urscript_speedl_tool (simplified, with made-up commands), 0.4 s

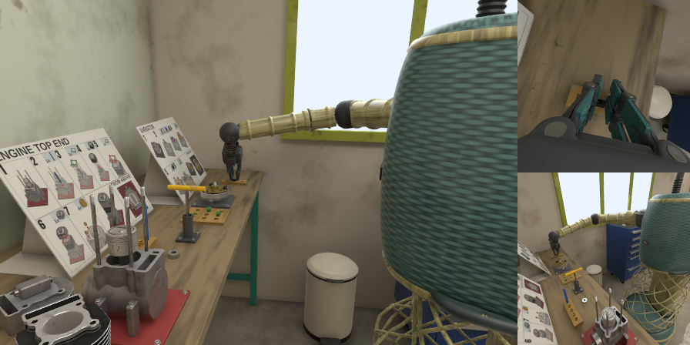R -100 380 1469, 6 87 49, 99 0 -11, 16. Base. Camera 422, 0 24 97, 100 -2 0

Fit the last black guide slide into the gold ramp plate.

speedl(in_tool([0.019, 0.000, -0.038, 0.00, 0.00, 0.00]), a=5)
rq_move(234)
set_base([0.000, 0.000, 0.000])
